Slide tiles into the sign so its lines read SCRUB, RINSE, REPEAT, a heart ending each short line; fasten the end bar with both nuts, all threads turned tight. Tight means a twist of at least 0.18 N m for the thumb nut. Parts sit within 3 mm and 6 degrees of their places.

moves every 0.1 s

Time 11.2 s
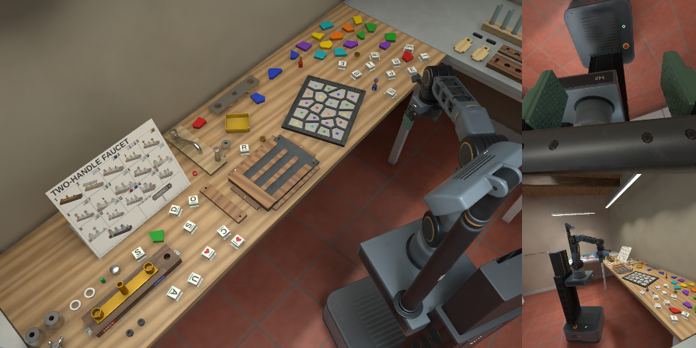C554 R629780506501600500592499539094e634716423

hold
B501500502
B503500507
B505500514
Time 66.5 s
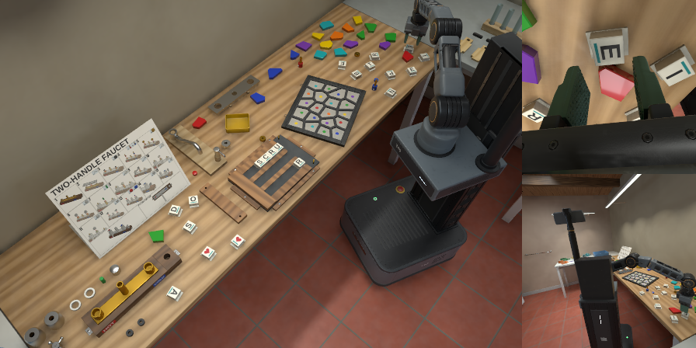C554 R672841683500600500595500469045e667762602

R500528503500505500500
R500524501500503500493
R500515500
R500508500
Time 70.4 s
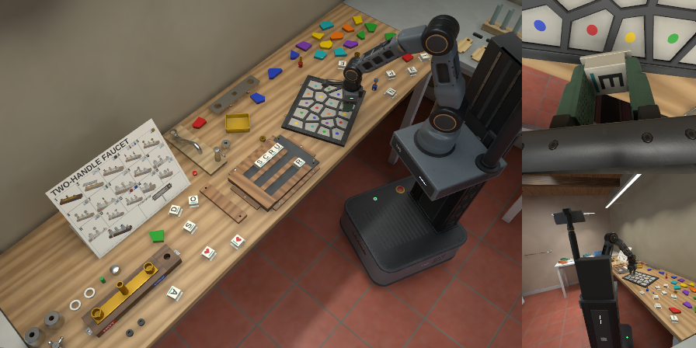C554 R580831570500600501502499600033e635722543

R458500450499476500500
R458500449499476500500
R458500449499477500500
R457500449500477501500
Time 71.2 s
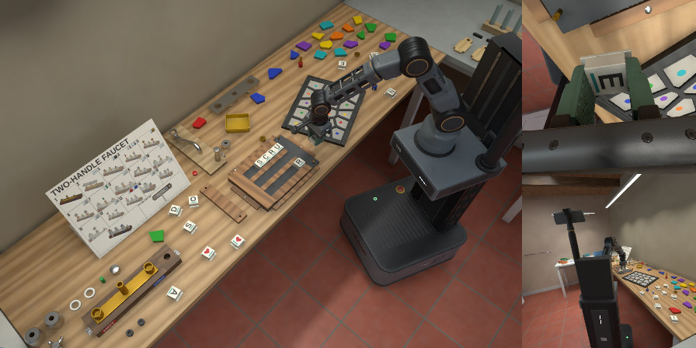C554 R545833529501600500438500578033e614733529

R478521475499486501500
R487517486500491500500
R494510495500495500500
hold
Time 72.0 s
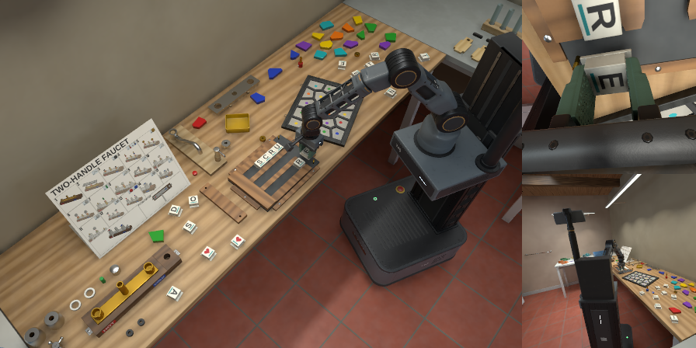C554 R539841522500600500426500568033e607739526

R498518499500501500500
R498518499
R499513498
R498506497
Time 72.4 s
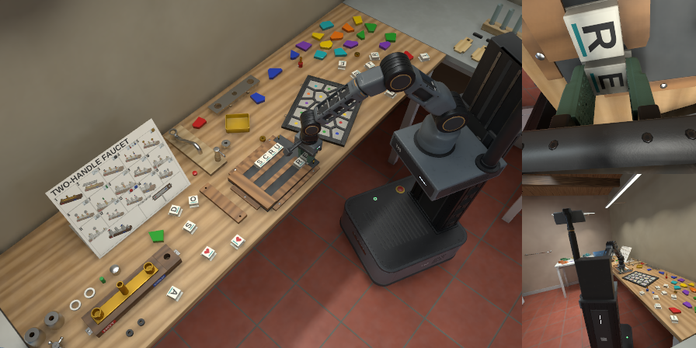C554 R539847521500600500427500568033e604743525

R495502495
R490502489
R486501484
R485501483
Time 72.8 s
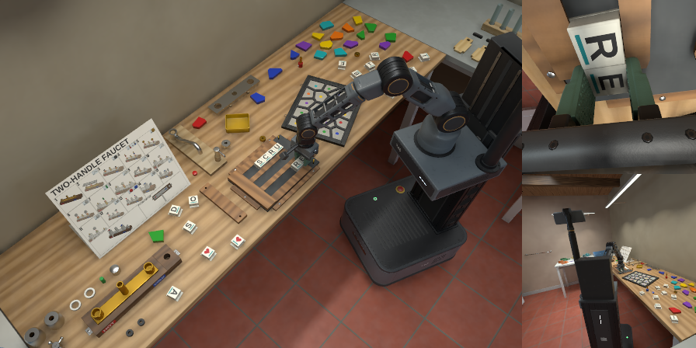C554 R535847517500600500427500568033e602745523

R487500485500500500512
R492500492
R497500497
hold
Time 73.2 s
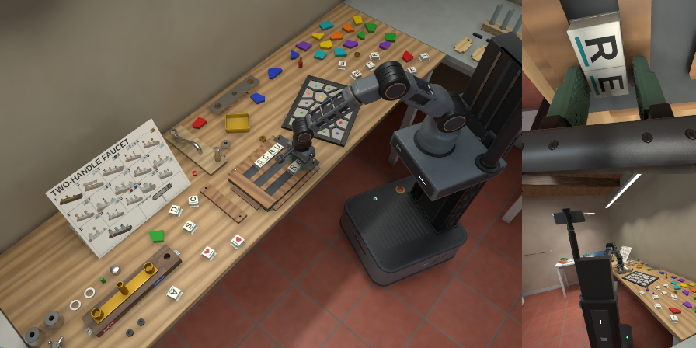C554 R531847513500600500427500568045e600748522

hold
hold
R500492500
R501482502
R509471511500502500500
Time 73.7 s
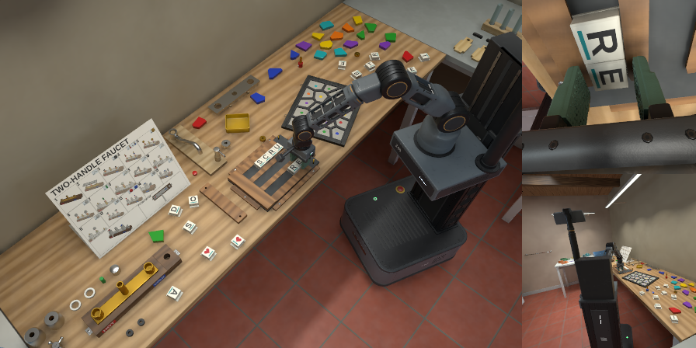C554 R531844513500600500427500568045e602746522

R520467523500504500500
R532475537500505500500
R540487547500506500500
R544496552500506500500
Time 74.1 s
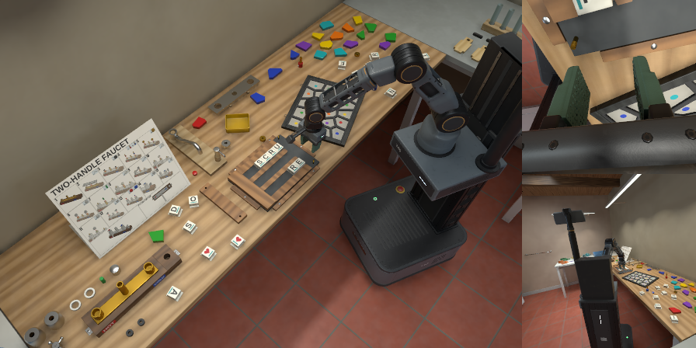C554 R544834527500600500432500573045e613734529

R545499553500506500500
R545501552501506499500
R544501552501506499500
R544500553500506499500
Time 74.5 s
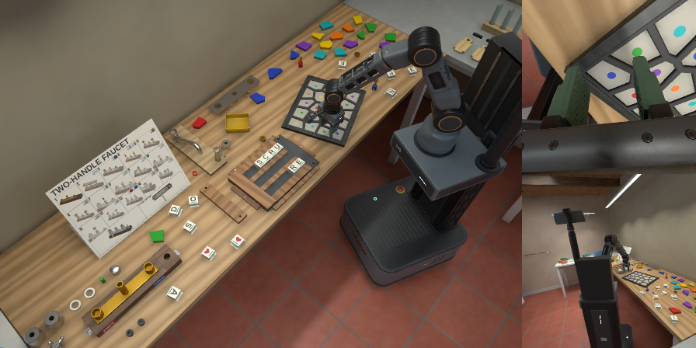C554 R560834546500600500438500578045e625726537

R545500553500506500500
R545501553501506500500
R544501552501506500500
R544500553501506499500
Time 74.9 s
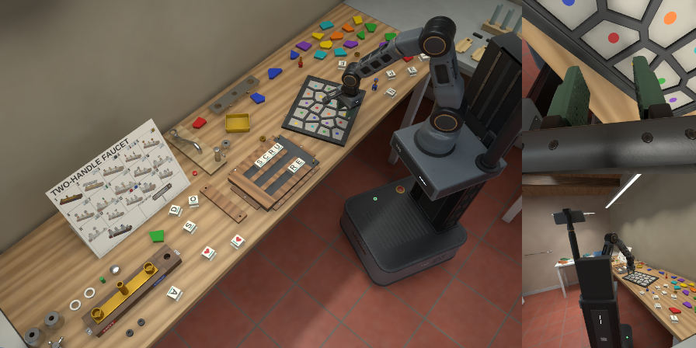C554 R582833571499600499446500584045e635722544

R544500553501506499500
R544500553501506499500
R544500553501506500500
R544501553501505500500
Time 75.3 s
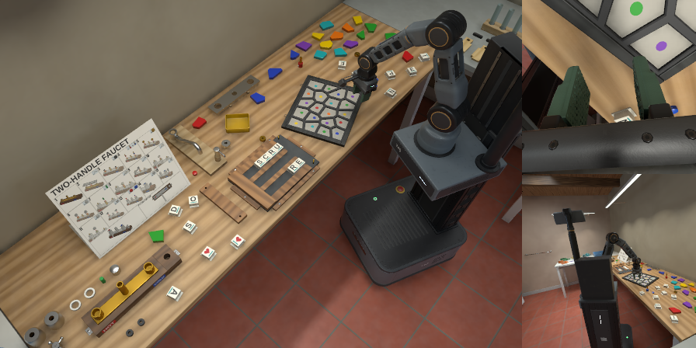C554 R599833590500600500453500588045e642721551

R544501554501506500500
R543500554500506499500
R544500554500506499500
R545500554501506499500
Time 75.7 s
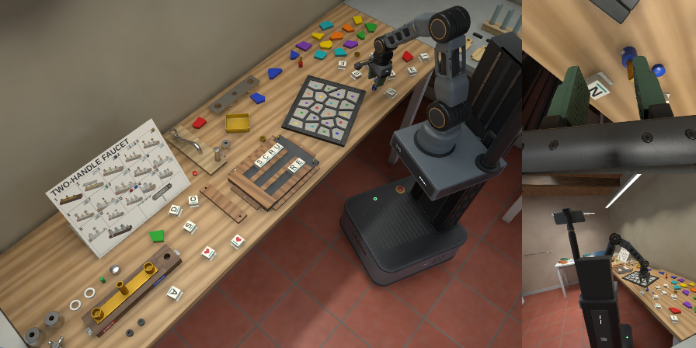C554 R620833614499600499461501592045e648723560

R544501553501506499500
R541502550501505500500
R537505545501505500500
R526509532501504499500
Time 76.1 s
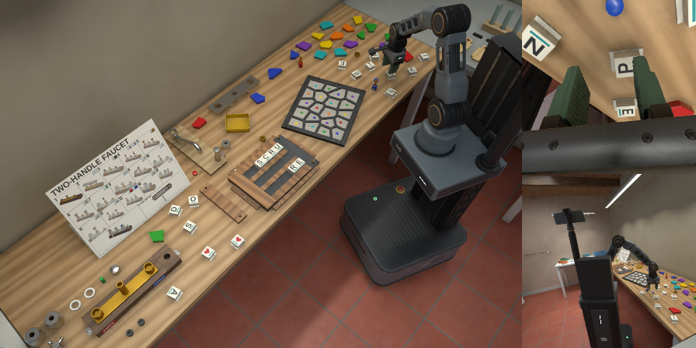C554 R636834632499600500468500595045e653728572

R514511518500502499500
R505508508
hold
hold
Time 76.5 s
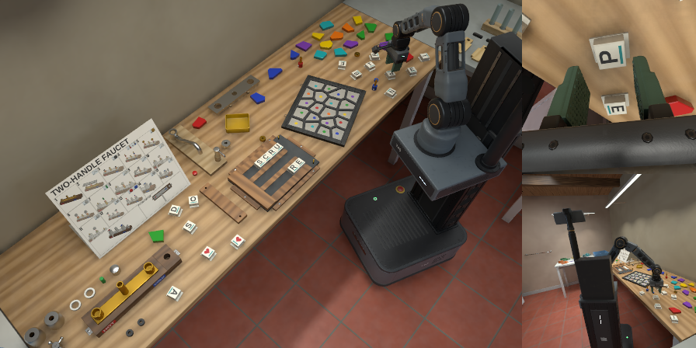C554 R642837639500600500471500596045e654731576

hold
R499512501500501500500
R499524501
R499528501
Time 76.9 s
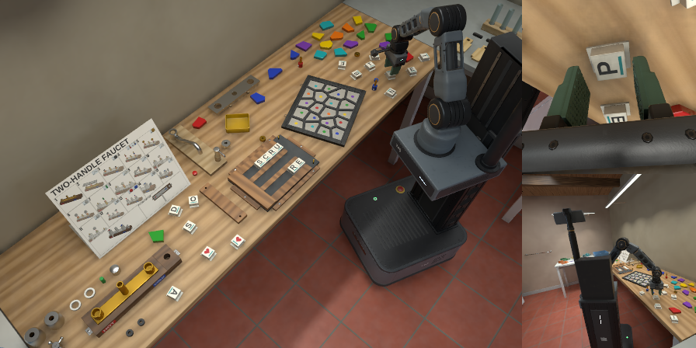C554 R641844639500600499471500596045e653733579

R499523500501500500493
R499515500
R500508500
hold
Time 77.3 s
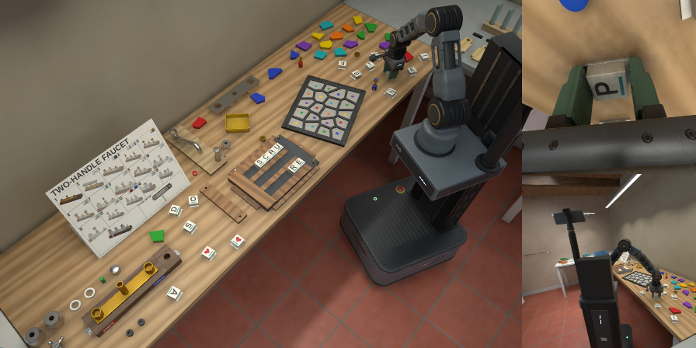C554 R641850639500600500471500596038e652737582

hold
R500500500500501500484
hold
R500500500500500500500
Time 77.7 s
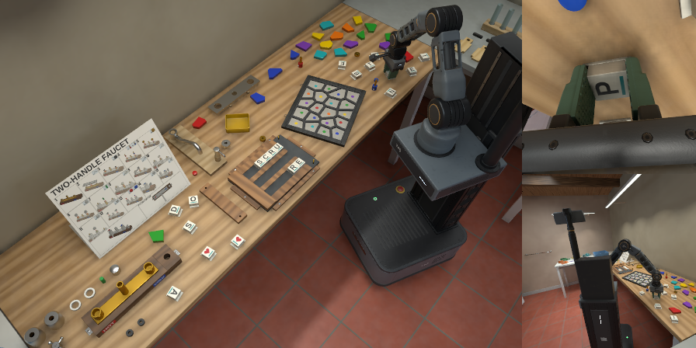C554 R641850639500600500472500596033e652737583

hold
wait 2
R500492500
R499483498500501500500
R493469491500509500500
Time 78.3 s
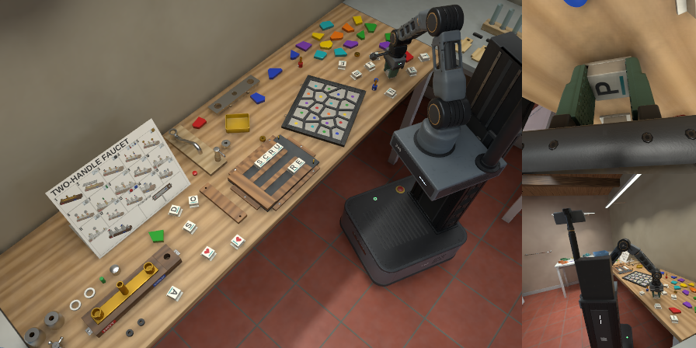C554 R641847639500600500472500596033e653735581

R485461482499518500500
R474465469499524500500
R465475458500528500500
R459487452500530500500
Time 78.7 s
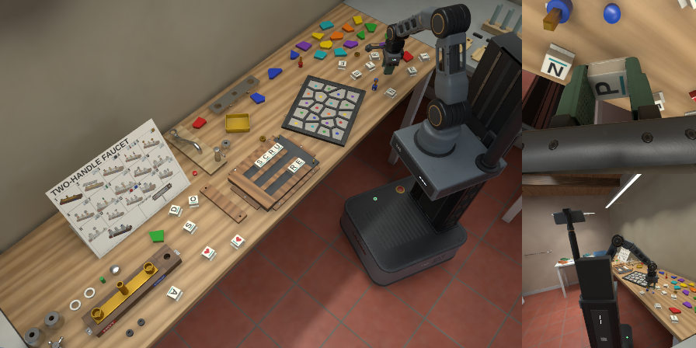C554 R633833630500600500499500600033e651726566

R458495449499530501500
R458500449499530501500
R457501448499530501500
R457501448499530500500
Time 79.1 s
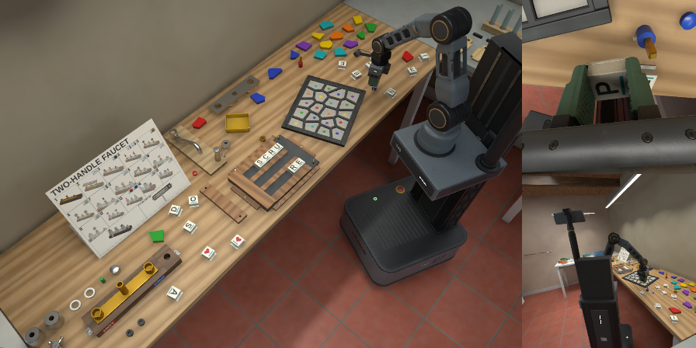C554 R613831606500600501547499588033e646722555

R457501449499530500500
R457500449499530501500
R457500448499530501500
R457500449499530501500
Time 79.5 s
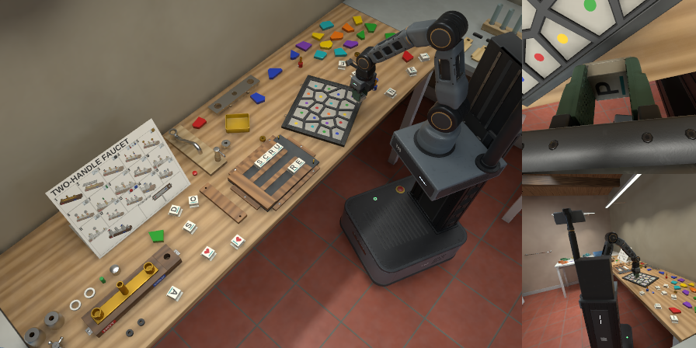C554 R594831585501600501580499560033e641721547

R456501449499530501500
R456501449499530500500
R457501449499530500500
R457500449499530501500
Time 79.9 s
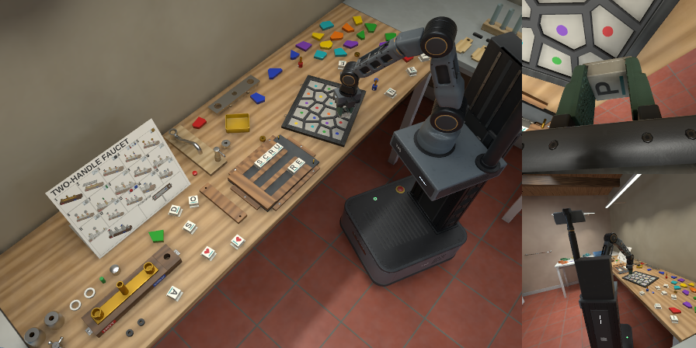C554 R576831564501600501598499520033e633722541

R456500449499530501500
R456500448499530500500
R456501448499530500500
R456502448499530500500
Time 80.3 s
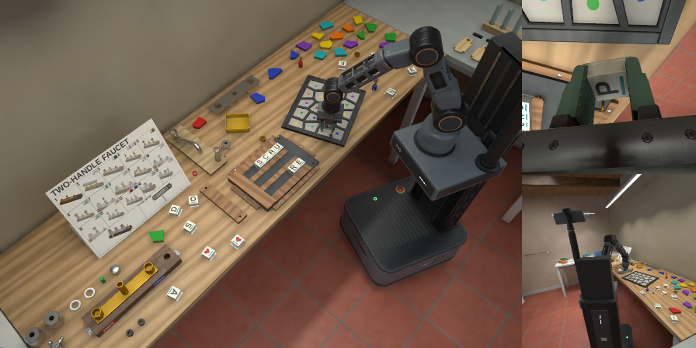C554 R557831543501600500597499477033e623727534

R457504450500529500500
R461512455500528501500
R467520461499525501500
R478521474499518500500
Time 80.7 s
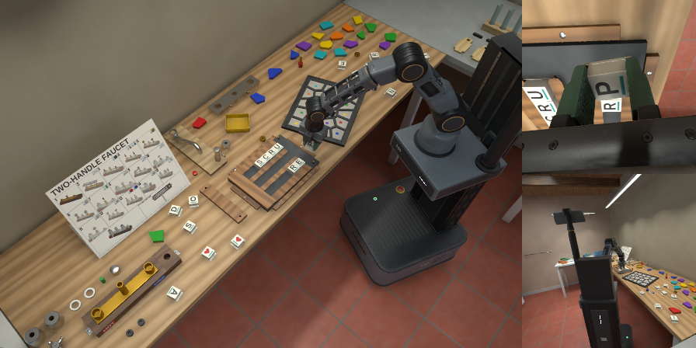C554 R541835524500600500580500440033e611736527

R487517486500512500500
R494510495500506501500
R498504499
hold
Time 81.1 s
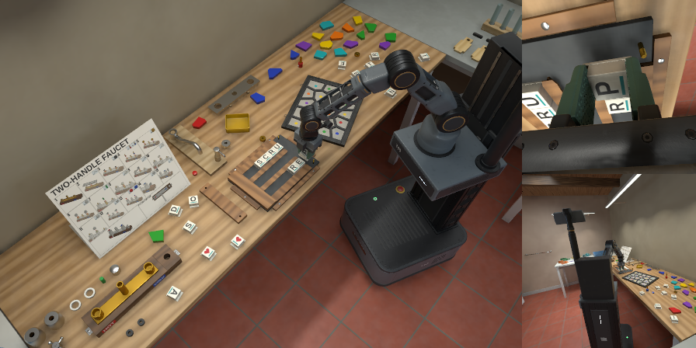C554 R538840520500600500573500432033e607740525

hold
R502510502
R503519504
R502519504
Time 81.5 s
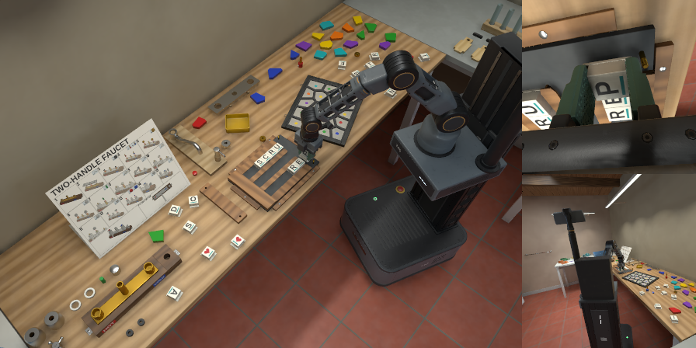C554 R539844521500600500573500432033e606741525

R500513501
R498507498
R496503494
R490501489
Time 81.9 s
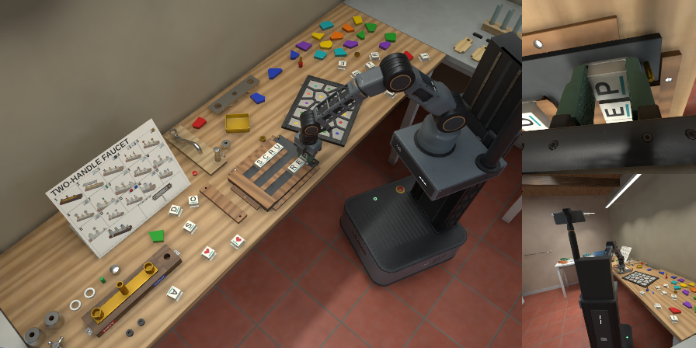C554 R538847520500600500573500432033e604743525

R486501484
R485500483
R487500485500500500512
R492500491
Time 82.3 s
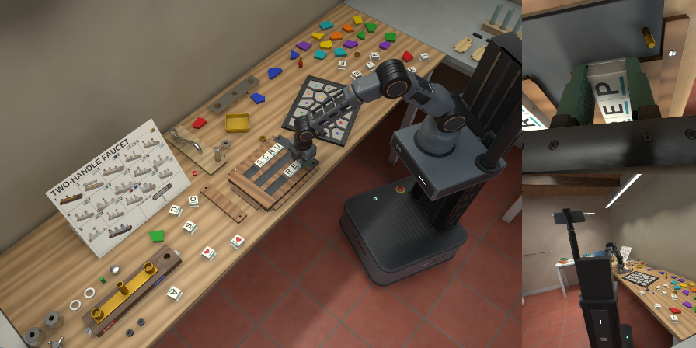C554 R533847515500600500573500432033e601747522

hold
hold
hold
hold
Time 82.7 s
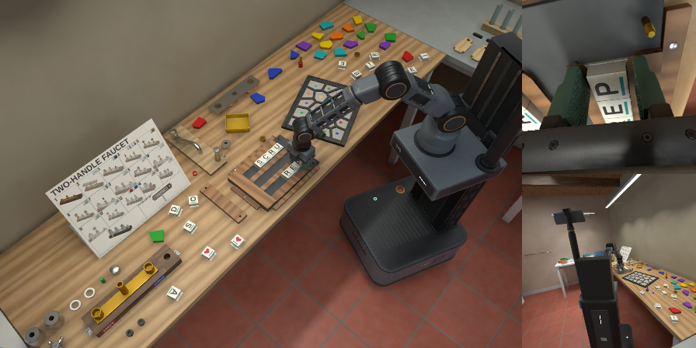C554 R531847513500600500573500432045e600748522

hold
hold
R500492500
R501483502
R507472512500497500500
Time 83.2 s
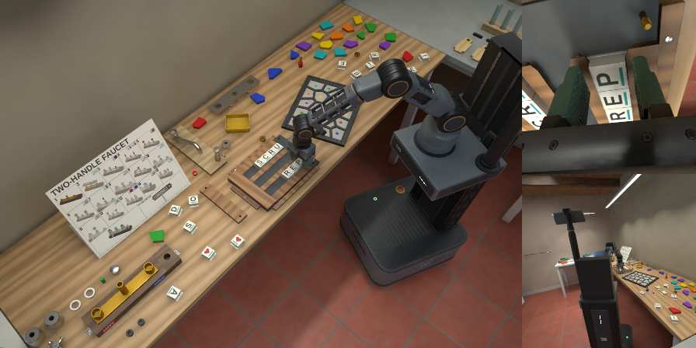C554 R532843514500600500574500432045e602746522

R514467524500495500500
R523475539500493500500
R530487550500492500500
R533496555500492500500
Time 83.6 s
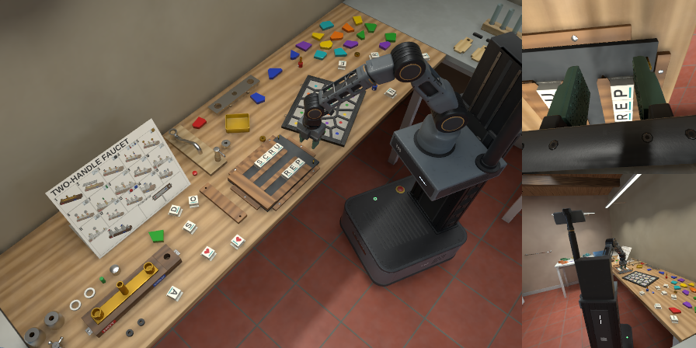C554 R542834531500600500580500440045e611735529

R533499555500492500500
R533500555501492499500
R533500556501492499500
R533501556500492500500
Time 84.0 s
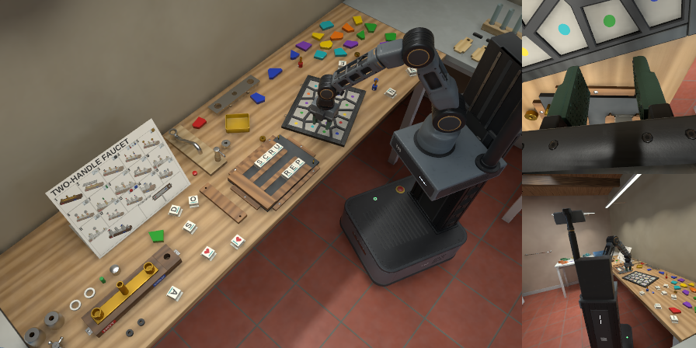C554 R555833552500600500586500449045e620729538

R533501557500492500500
R533500557501492500500
R533500556501491500500
R532500556501491500500
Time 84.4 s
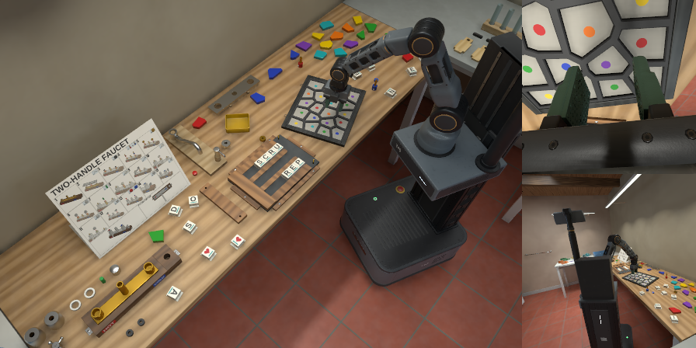C554 R570833575499600499592500460045e627727547

R532501556501492499500
R533501557501492499500
R533500557501492500500
R533500557501492500500
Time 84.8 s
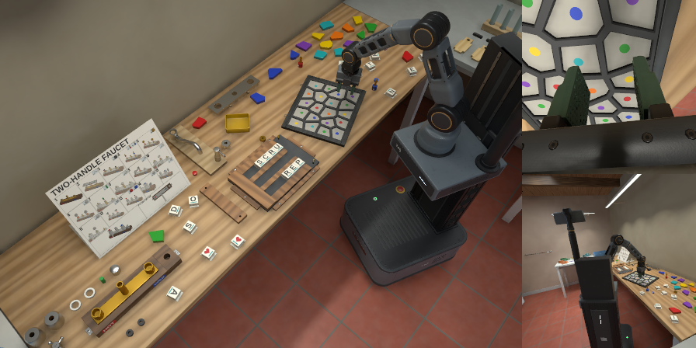C554 R584833598500600500596500471045e632727556

R532500557501492500500
R532500557500492499500
R533501558500492499500
R532501557501492500500
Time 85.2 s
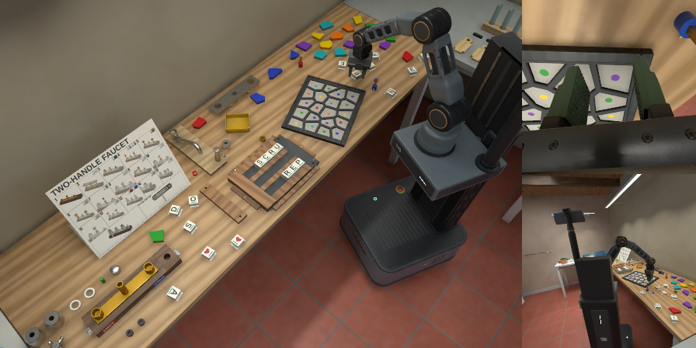C554 R598833622500600499598500482045e637730567

R532500557501491500500
R533500558501491500500
R533500558501492500500
R533500558501492499500
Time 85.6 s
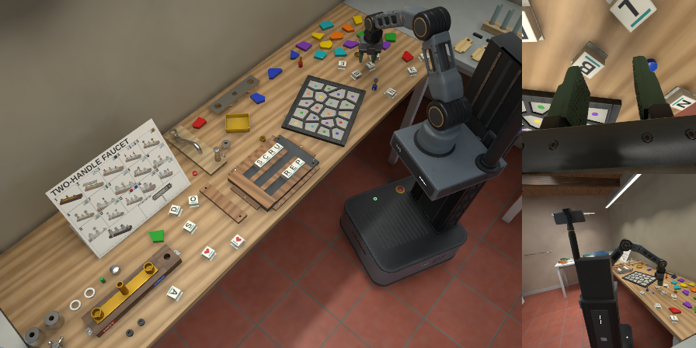C554 R615833648500600500600500496045e641737580

R532501556501492499500
R530503553501492500500
R527505548500493500500
R519509534500495500500
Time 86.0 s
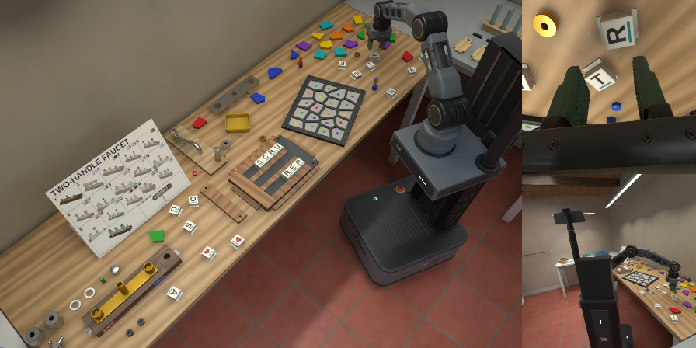C554 R627835669500600499600500507045e646749592

R510512519501497500500
R503508507
hold
hold
hold
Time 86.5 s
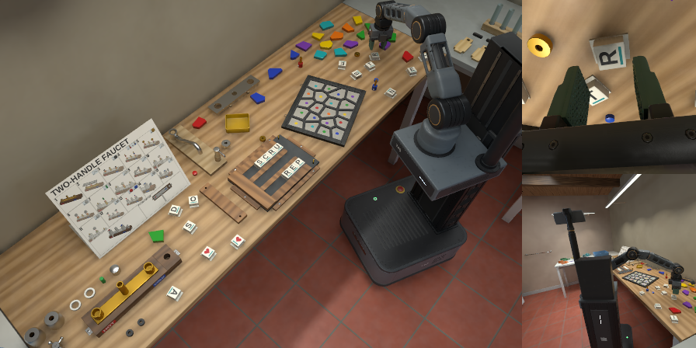C554 R629837672500600500600500509045e647754596

R500512500
R501523500
R501527500
R501523500500500500493
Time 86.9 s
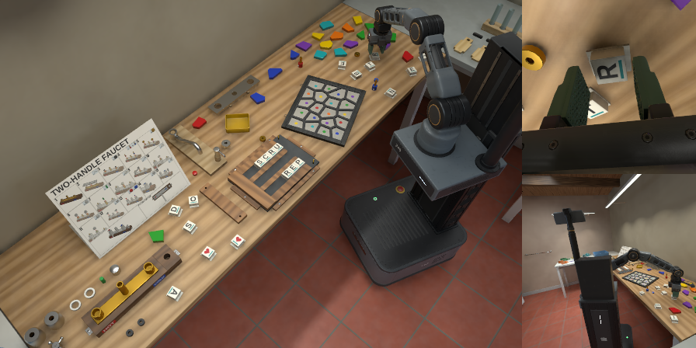C554 R629844672500600500600500509045e647757597

R500516500
R500508501
R500503500
hold
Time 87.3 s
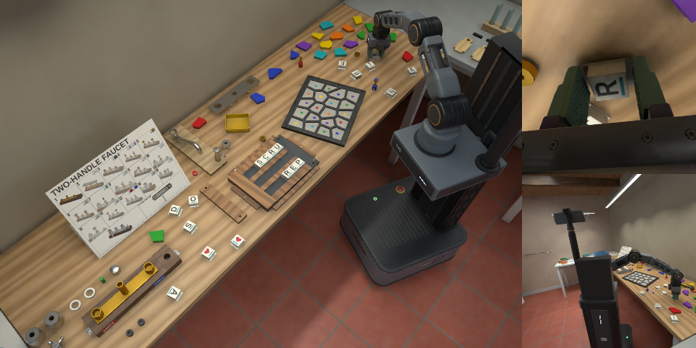C554 R629850672500600500600500509045e646760599

hold
R500499500500500500482
hold
hold
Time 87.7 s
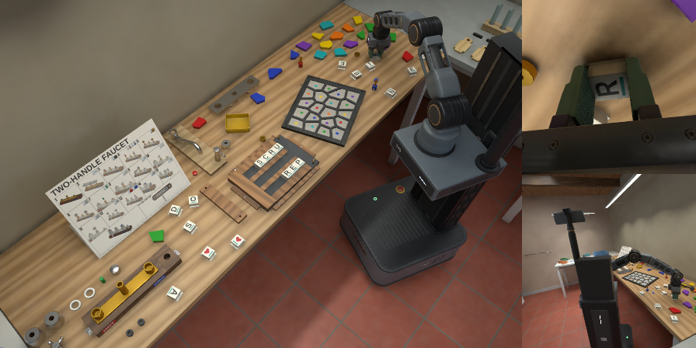C554 R629850672500600500600500509033e646760599

hold
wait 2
R500492500
R499482499
R493469491500503500500
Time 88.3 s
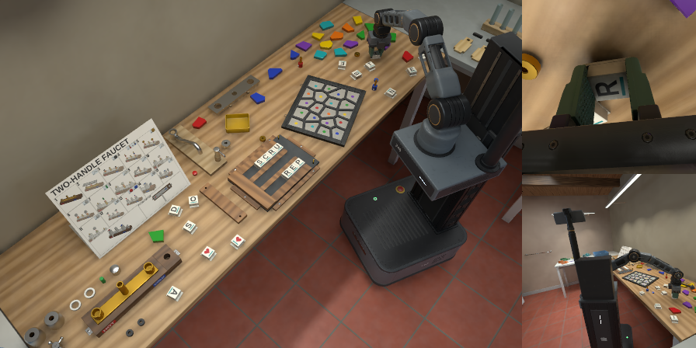C554 R629846672500600500600500509033e647758598

R486461479500505500500
R476464465500507499500
R468475453499508500500
R463488446499509500500
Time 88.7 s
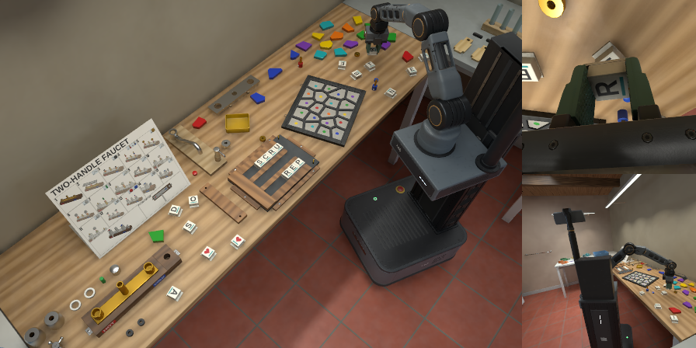C554 R622833662500600501600500501033e644743587

R462496445499509500500
R462500444499509500500
R462500444499509500500
R462500443499509500500
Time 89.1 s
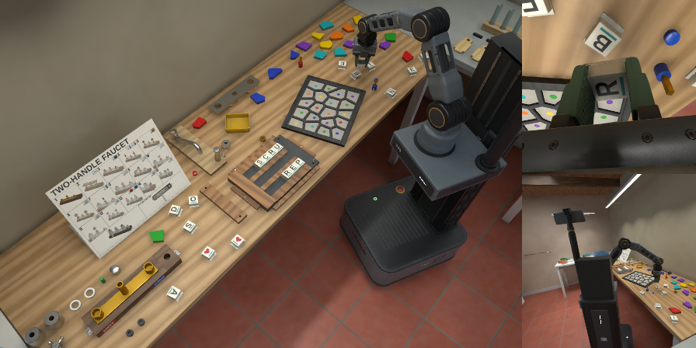C554 R605831639501600500599499487033e638734574

R461500444499509500500
R461501444500509501500
R461501444500509501500
R462500444499509500500
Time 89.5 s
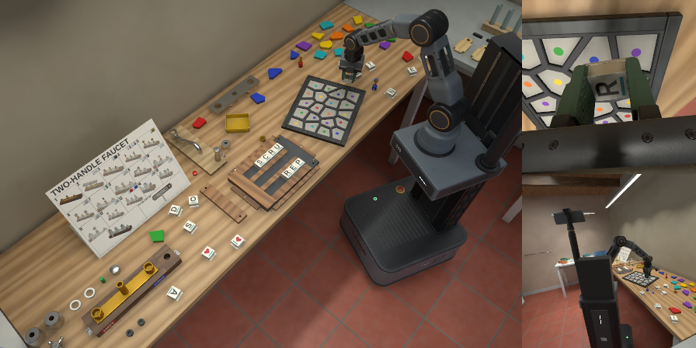C554 R589831615500600501597500475033e633729562

R462500445499508500500
R461500445499508500500
R461500444499509501500
R460500444500509501500
